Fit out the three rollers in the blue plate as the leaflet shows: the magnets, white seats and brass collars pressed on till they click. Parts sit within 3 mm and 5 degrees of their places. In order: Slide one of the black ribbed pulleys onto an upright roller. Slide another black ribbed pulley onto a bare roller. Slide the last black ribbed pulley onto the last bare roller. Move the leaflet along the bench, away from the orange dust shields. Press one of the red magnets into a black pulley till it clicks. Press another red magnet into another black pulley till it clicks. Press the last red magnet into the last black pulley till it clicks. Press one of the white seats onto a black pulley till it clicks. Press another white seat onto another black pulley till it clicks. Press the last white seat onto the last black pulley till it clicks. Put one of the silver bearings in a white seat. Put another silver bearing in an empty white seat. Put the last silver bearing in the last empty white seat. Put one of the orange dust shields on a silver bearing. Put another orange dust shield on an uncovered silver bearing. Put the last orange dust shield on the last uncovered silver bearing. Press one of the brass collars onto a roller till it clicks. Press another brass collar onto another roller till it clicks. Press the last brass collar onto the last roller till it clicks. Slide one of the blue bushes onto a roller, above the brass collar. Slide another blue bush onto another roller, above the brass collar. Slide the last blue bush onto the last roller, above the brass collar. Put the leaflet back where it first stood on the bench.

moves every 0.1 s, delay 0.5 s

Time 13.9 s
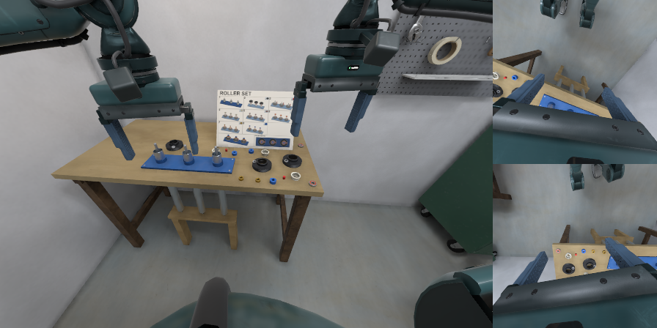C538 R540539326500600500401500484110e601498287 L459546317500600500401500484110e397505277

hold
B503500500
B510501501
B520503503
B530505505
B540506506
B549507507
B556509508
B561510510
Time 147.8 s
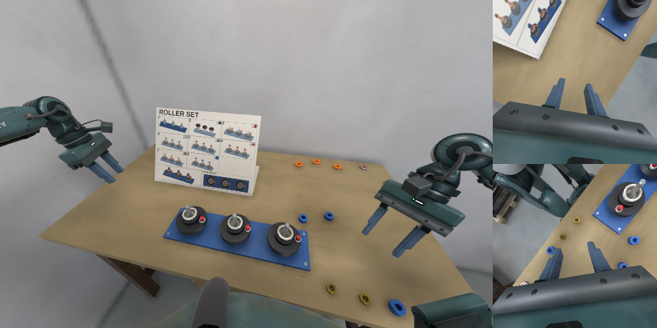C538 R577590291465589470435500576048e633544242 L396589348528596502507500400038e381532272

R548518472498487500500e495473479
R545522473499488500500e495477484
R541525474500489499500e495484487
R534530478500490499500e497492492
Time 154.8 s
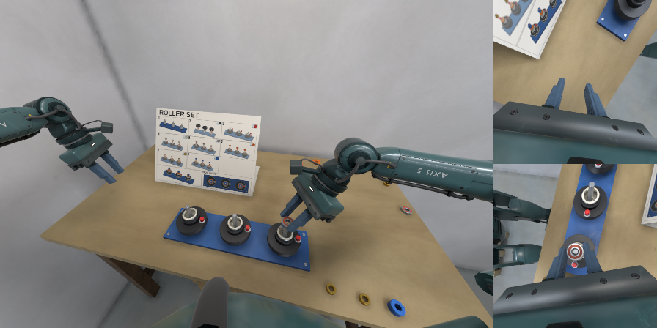C538 R526594309452587489478500598030e621547285 L396589348528596502507500400038e381532272

R500511500
R500511500
R500510500
R501509500
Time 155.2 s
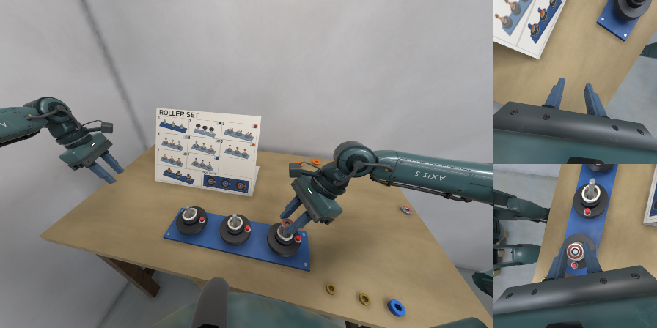C538 R526597309452587489478500598030e620548285 L396589348528596502507500400038e381532272

R500506500
R500503500500500500514
R500501500
hold
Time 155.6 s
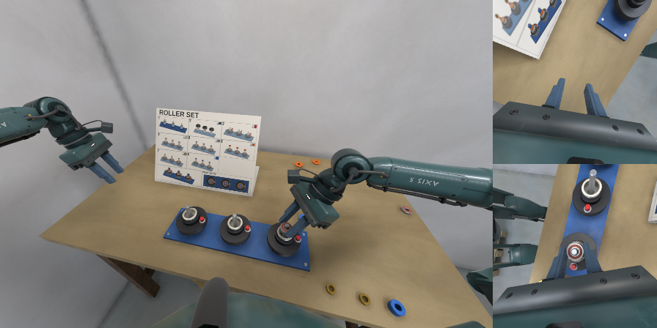C538 R526601309452587489478501598030e620549285 L396589348528596502507500400038e381532272

hold
hold
hold
R500494500
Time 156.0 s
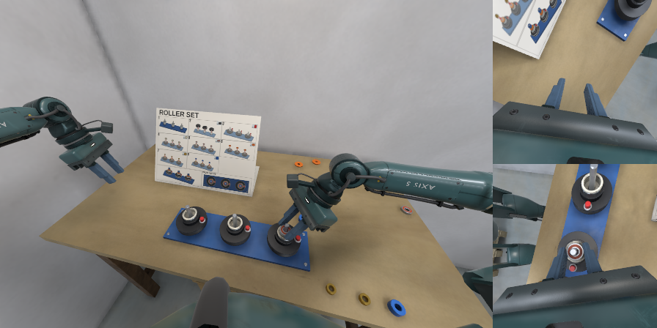C538 R526603309452587488478500597035e620550285 L396589348528596502507500400038e381532272

R501487501
R506480502500501500500
R514478504500503499504
R529482508501506499500
R543489512500508498500
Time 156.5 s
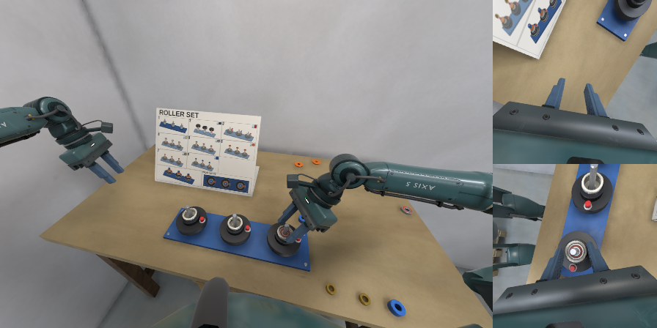C538 R526603309452587488478501597044e620550284 L396589348528596502507500400038e381532272

R552494514500510498500
R555497515500511498500
R556499516500511497500
R556501516500511497500
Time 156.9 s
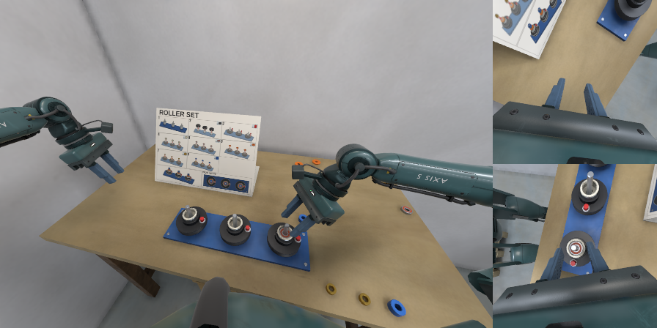C538 R530595310452587490481500598048e624546279 L396589348528596502507500400038e381532272

R556501516500511497500
R557502516500511497500
R556503516500511497500
R556504515500511497500
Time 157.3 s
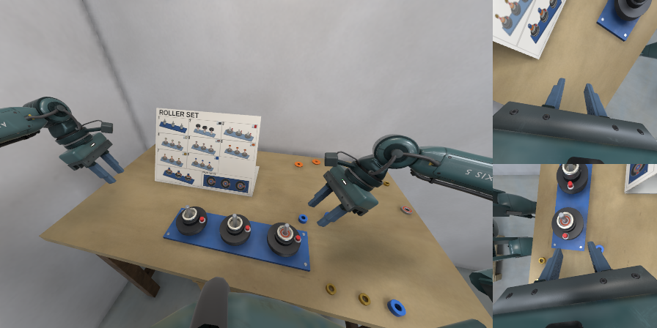C538 R552593316453588497495500600048e630543263 L396589348528596502507500400038e381532272

R556504515500511497500
R557505516500511497500e502501494
R556507516499511497500e501503499
R556508516500511497500e500503502
